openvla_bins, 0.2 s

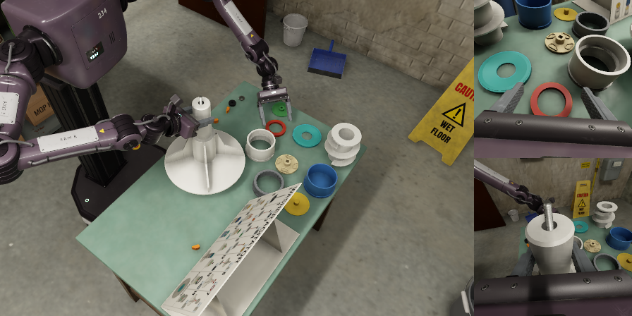R -104 -134 1214, 63 -27 72, 71 58 -40, 54. L 156 -147 1536, 19 98 6, -97 19 -16, 96. Base. Camera 1915, 2 -58 -82

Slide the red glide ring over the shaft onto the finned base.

128 133 135 128 128 128 103 127 135 138 128 128 128 222 128 128 128
